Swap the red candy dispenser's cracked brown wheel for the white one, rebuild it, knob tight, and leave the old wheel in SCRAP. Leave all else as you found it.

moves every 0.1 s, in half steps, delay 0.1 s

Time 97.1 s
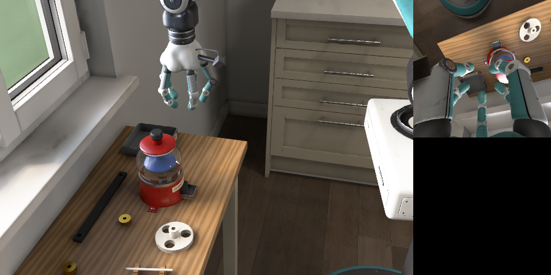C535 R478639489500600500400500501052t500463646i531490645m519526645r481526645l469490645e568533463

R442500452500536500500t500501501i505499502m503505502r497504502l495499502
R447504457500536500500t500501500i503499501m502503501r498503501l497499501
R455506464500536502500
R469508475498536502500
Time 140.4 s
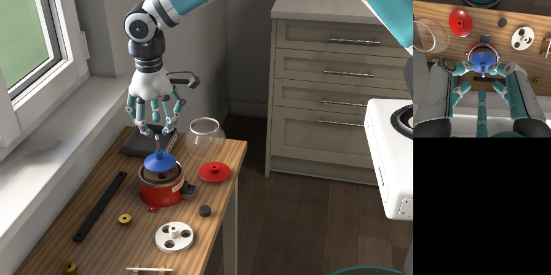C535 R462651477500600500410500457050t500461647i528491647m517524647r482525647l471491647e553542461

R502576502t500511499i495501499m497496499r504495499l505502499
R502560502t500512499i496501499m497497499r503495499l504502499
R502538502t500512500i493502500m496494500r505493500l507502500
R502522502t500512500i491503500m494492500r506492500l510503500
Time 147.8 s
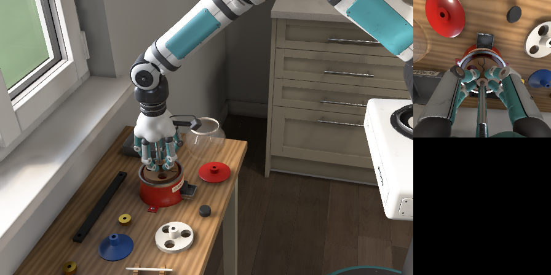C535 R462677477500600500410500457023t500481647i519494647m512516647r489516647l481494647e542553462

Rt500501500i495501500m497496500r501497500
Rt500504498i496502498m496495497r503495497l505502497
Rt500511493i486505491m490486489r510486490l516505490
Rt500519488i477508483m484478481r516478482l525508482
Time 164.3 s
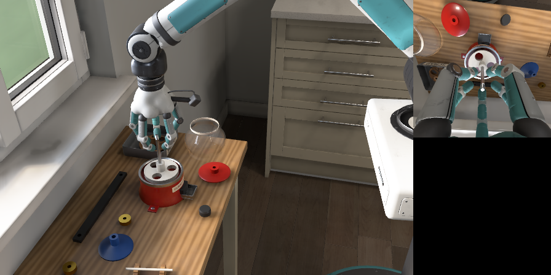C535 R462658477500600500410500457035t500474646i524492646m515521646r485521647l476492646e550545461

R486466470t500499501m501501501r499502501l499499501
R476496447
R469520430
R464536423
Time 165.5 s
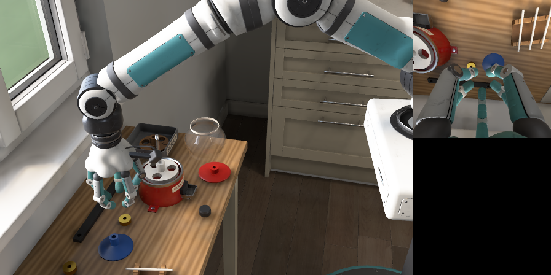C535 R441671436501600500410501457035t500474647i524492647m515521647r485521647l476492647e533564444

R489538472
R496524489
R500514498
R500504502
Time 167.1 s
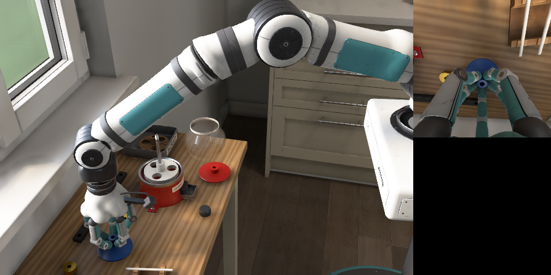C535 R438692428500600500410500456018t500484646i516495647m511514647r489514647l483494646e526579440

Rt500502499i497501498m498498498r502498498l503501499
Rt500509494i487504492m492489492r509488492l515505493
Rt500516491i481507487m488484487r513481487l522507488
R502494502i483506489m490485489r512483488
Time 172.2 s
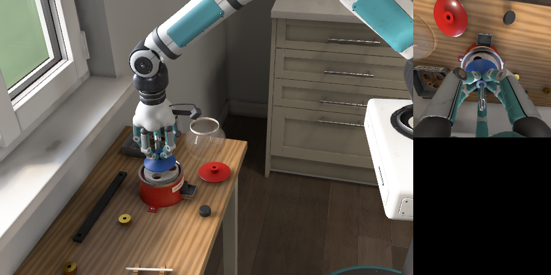C535 R462669477500600500410500456018t500483646i514495645m509514645r489515646l483494645e545549462

Rt500493501i510497502m505506502r496505501l492498502
R502490500i505499502r498502501l497499502
R502472500t500496501i504499501m503504501r498503501l497499501
R502448502t500493500i506498500m504506500r496505500l494498500
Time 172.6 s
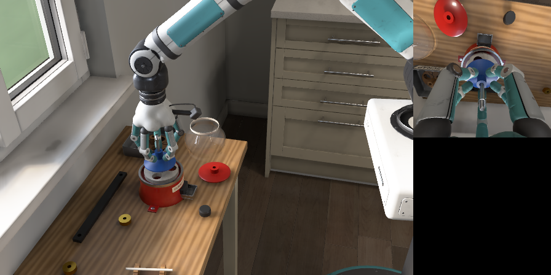C535 R462668477500600500410500456035t500474646i525492646m515521646r484521646l473492646e546549462

R502422502t500490500i509497500m506508500r494508500l491497500
R505412505t500489500i511496500m507509500r493509500l489496500
R511426514t500489500i512496500m507510500r493510500l488496500
R522456533t500488500i512496500m507510500r493510500l488496500
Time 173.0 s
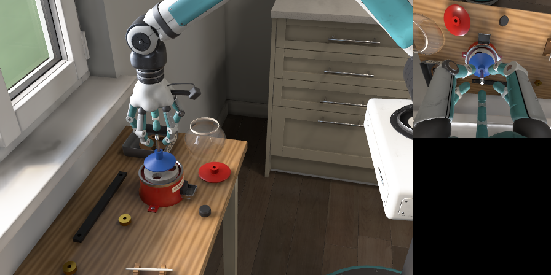C535 R462653477499600500410499456053t500465646i532490647m520528646r479528646l466489646e552543461

R539488558t500488500i512496500m507510500r493510500l488496500
R551510576t500488500i512496500m507510500r493510500l488496500
R556528583t500489500i512496500m507510500r493510500l488496500
R556536583t500489500i512496500m508510500r493510500l488496500
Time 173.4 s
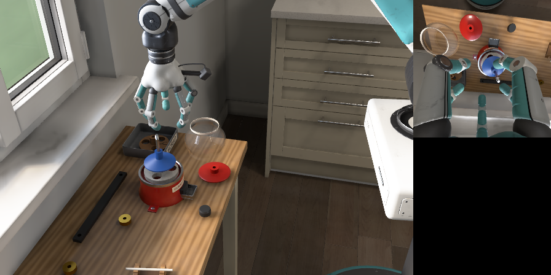C535 R469649488499600500410499456081t500451646i546485647m528539646r471539646l453484646e557540464

R554542582t500489500i512496500m508510500r493510500l488496500
R553546580t500488500i512496500m507510500r493510500l489496500
R553548578t500488500i511496500m507510500r493510500l489496500
R549548568502502500500t500488500i511496500m507510500r493510500l489496500
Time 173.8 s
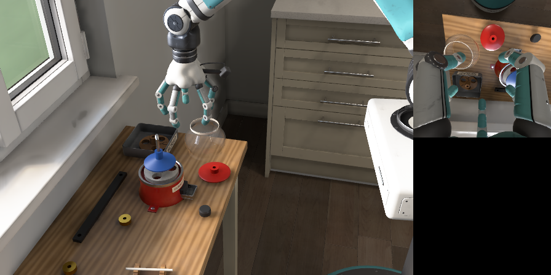C535 R481659507499600499410499456109t500437646i560481647m537550647r463551647l439480647e559540472

R538546552t500490500i510497500m506509500r494508500l491497500
R525538534t500494500l495499500
R511526516m502503500r498503500
R505516503
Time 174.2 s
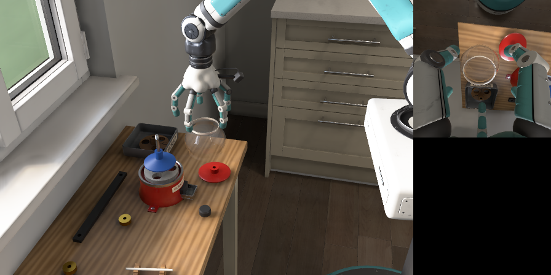C535 R489669519500600500410500457134t500424647i572477647m544561647r456561647l428476647e559543479

hold
R502500498
hold
hold
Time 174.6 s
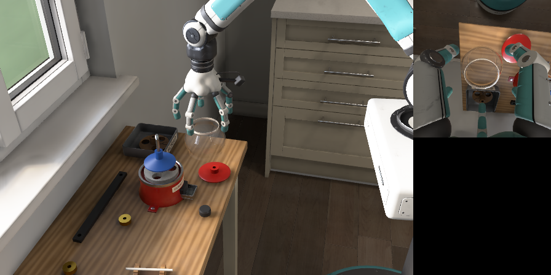C535 R490671519500600500410500457136t500424647i573476647m545562647r455562647l428477647e558544479

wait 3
R500498498
hold
R502500500
hold
Rt500503500m500499500
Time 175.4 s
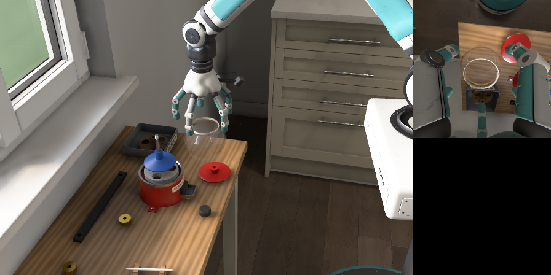C535 R489672519500600500410500457136t500424647i573476647m545562647r455562647l428477647e558544479

R502508500i497501500m498498500r501498500l502501500
R502524500t500506501i495501501m497495501r503496501l505502501
R502546500t500499500i501500500m500499500r500500499l500500499
R500560500t500499500i499500500m500499500r501499500l501500500
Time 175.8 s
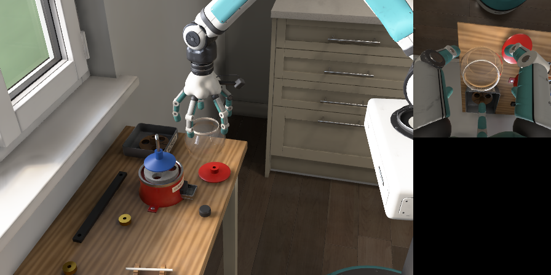C535 R490674519500600500410500457132t500427647i571477647m544560647r456560647l429477647e557545480

R500556500t500502500i494502500m496495500r504495500l506502500
R502544500t500499500i501500500m500501500r500499500l501500500
R502530500500500500500t500502500i500500499m499499500r502498500l503501500
R504518499t500505500i498501500m498497500r502497500l504501500
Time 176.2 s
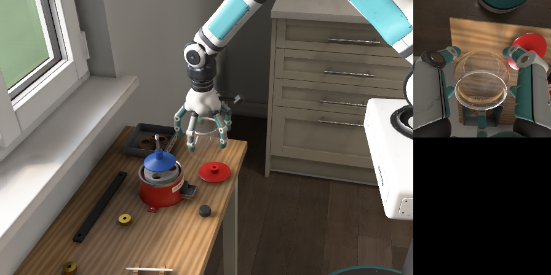C535 R489687519500600500410500457126t500428647i568478647m541557647r459557647l433478647e551551483

R502506500t500509500i493502500m495493500r505494500l508502500
Rt500511500i490503500m494492500r505492500l504501500
R502498500i491503500m498497500r502496500l499500500
Rt500495500i497501500m501501500r499500500
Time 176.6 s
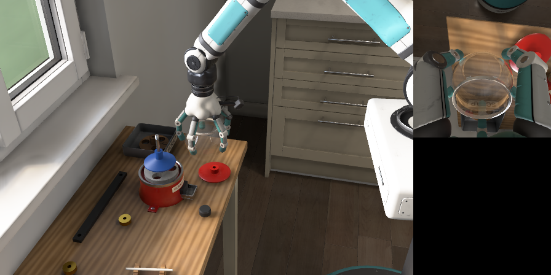C535 R489689519500600500410500457114t500435647i564479647m538553647r462553647l437480647e550553484

Rt500497500m499498500r502497500l503501500
Rt500503500i492503500m493491500r508490500l512504500
Rt500511500i483506499m488484499r512484499l520506499
Rt500513499i480507498m487483498r513483498l521507498
Ri480507498
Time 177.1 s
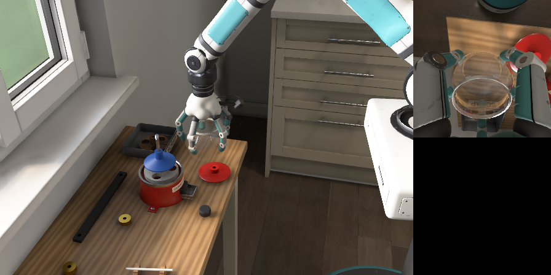C535 R489689519500600500410500457110t500435647i560480647m537550647r463550647l439480647e550553484

hold
Rt500511500
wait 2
R502480500
R500456500
R497428494
R494410487
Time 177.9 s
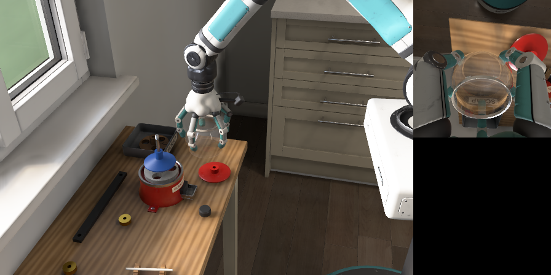C535 R489685519500600500410500457110t500435647i560480647m537550647r463550647l439480647e552550483

R485402476
R479404465
R471412454
R466418447
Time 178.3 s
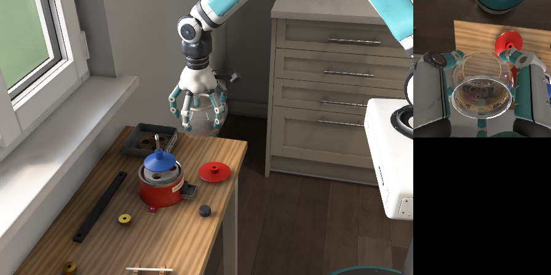C535 R486664514500600500410500457110t500435647i560480647m537550647r463550647l439480647e559541476

R460426438
R457434433
R454440429
R452446427
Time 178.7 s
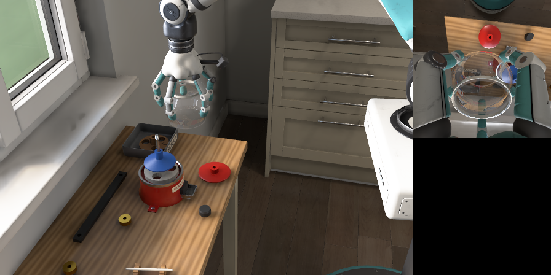C535 R477648500500600500410500457110t500435647i560480647m537550647r463550647l439480647e561538468

R452454425
R452464425
R459486434
R469514451
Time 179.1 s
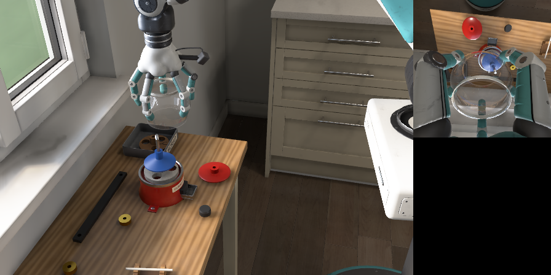C535 R466638484500600500410500457110t500435647i560480647m537550647r463550647l439480647e559538462

R483550475
R495578493
R502594500
R504596501
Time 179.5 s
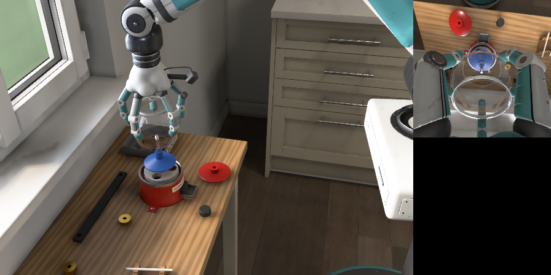C535 R461648476501600500410501457110t500435647i560480647m537550647r463550647l439480647e552543460

R504580501
R502560502
R502538502
R504520501
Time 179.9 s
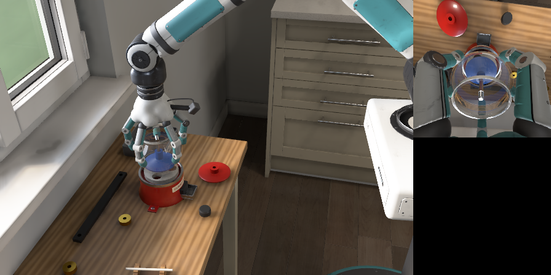C535 R461667476500600500410500457110t500435647i560480647m537550647r463550647l439480647e546549461

R502506502
hold
hold
hold
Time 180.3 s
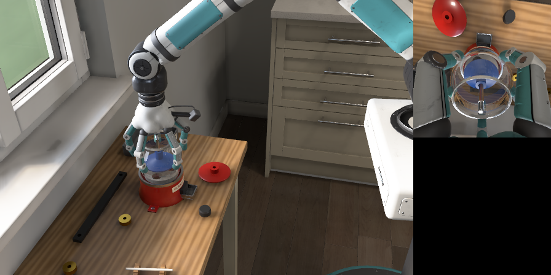C535 R461670476500600500410500457110t500435647i560480647m537550647r463550647l439480647e545550462

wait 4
R502498502
R503502504
R503504504
R502506502
R502506502
R502506502
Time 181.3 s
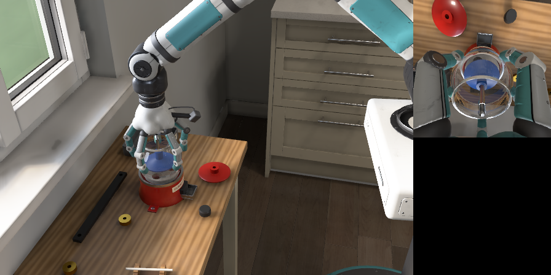C535 R461671477500600500410500457110t500435647i560480647m537550647r463550647l439480647e544551462

R502506500
R502506500
R502506502
R502506502
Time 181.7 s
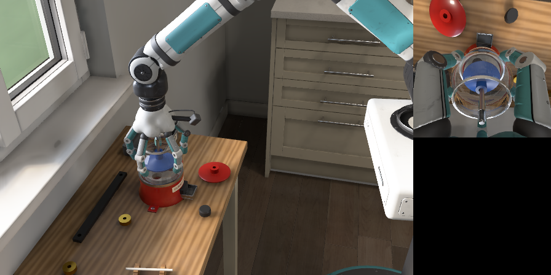C535 R461673477500600500410500457110t500435647i560480647m537550647r463550647l439480647e543551462

R502504502
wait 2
Rt500506500i490504500m494492500r506492500l510504500
Rt500501500i500500501m500500501r500500501l500500501
Rt500499500i501500500m500501500r500501500l499500500
Rt500499500
Rt500499500i501500500m500500499r500500499l499500500
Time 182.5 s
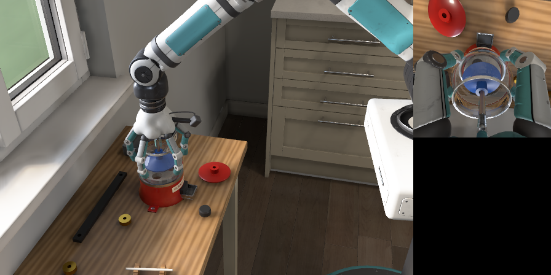C535 R461674477500600500410500457113t500434647i562480647m538551647r462551647l438480647e543552462

R502496500t500499500m501501500r499500500
R502482500t500495500i504498500m503504500r497504500l496498500
R502462502t500493500i507497500m506508500r494509500l493497500
R502436502t500492500i508497500m506508500l492497500
R502416502t500506500i499501500m499499500r502498500l502501500
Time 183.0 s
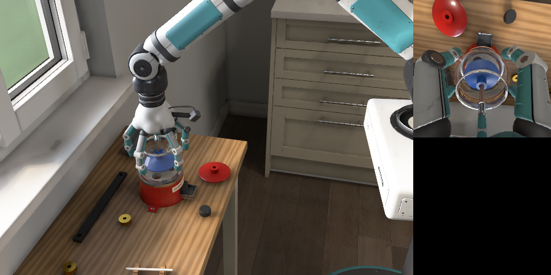C535 R461669477500600500410500457126t500428647i567478647m542557647r458557647l432478647e545550462

R502408502t500512500i493503500m494493500r506492500l508503500
R507412503t500516500i491504500r507491500l510504500
R526428511i491503500m494492500r506492500l509503500
R549444522t500504500i490503500m495492500r506492500l509503500
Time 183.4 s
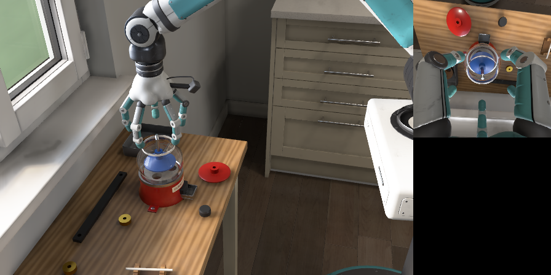C535 R463650477500600500410500457110t500439647i562480647m538552647r463552647l438480647e552543461

R571460532i490503500m494491500r507491500l511503500
R584476537t500502500i490503500m494491500r507490500l511504500
R586496539t500505500i489503500m493491500r507490500l511504500
R582518538t500508500i489504500m493490500r507490500l511504500
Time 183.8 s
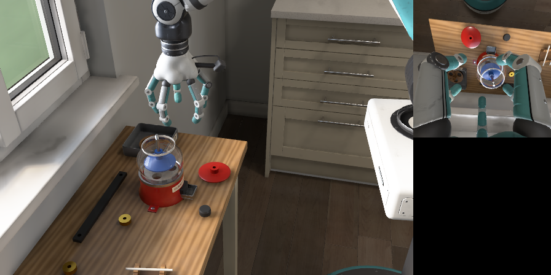C535 R478643484499600500410499457092t500442647i551483647m531543647r470542647l450484647e565534461

R569548530t500510500i488504500m493490500r507490500l511504500
R553572523t500511500i488504500m493490500r507490500l512504500
R535588516t500512500i488504500m493490500r507490500l512504500
R525594512t500512500i488504500m493490500r507491500l512504500
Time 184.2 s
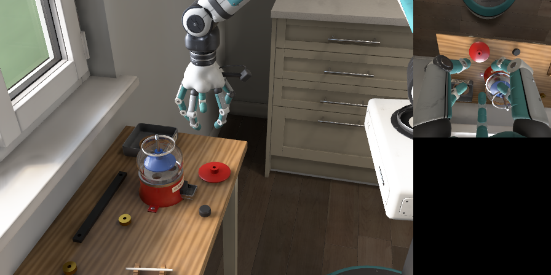C535 R491653490500600500410500457069t500452647i540487647m524533647r477532647l461487647e570532463

R516594507t500511499i494502499m496495499r504495499l506502499
R511590504t500511499i494502499m496495499r503496499l506502499
R506574501t500503499i495502498m497496498r503496498l505501498
R504556501t500507497i486505495m491488495r508489495l514504495
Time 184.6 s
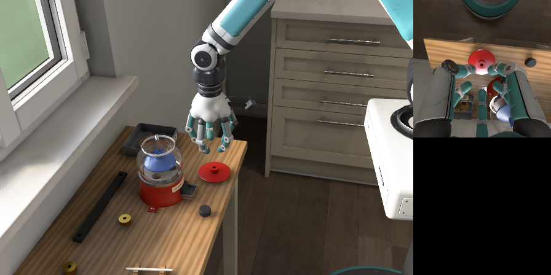C535 R495676492501600500410500457045t500468646i529491647m518524647r483523646l472491646e561538467

R504538501t500501500i498501500m499499500r500499500l501500500
R504522499t500503501
R502508500r496505503
Rt500499501i501499501m500501501r500501501l499500501
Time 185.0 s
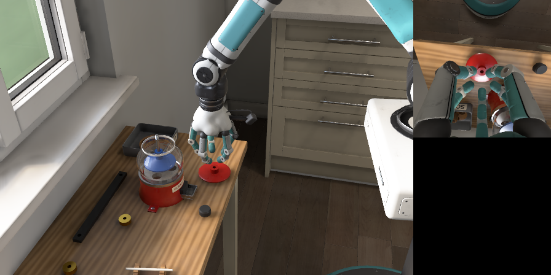C535 R495684491500600500410500457038t500470646i524492646m515521646r485520645l475492646e556542469

Rt500507497i489503495m493490495r507490495l512504495
Rt500501500i501499500m501500500r500501500l500500501
R502500500i501500501m501501501r499501501l499500501
R502514500t500501502i504499503m502503503r498503503l496499503
